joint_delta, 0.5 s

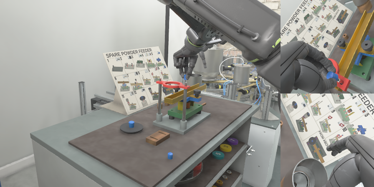R joints 90 57 -82 56 107 -66 -36, 630 -421 177, -1 2 -100, 85 53 0, 81, tips 13 -11 103, 20 89 104, 5 89 105, -8 34 56, -18 33 50. L joints 129 27 -114 125 74 -53 78, 439 -10 223, 6 -2 -100, -87 48 -6, 6, tips 12 -29 104, 21 -48 105, 6 -48 105, -9 -36 47, -18 -35 43. Torso joints 717. Base. Camera 29 688 397, 64 -71 -29, -75 -67 0

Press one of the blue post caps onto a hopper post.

R493498499495492512502500t500501500i500500500m500500500r500500500l500500499 L500500500500500500500494t503487496i498508496m499506497r500501500l500500500 B500500500
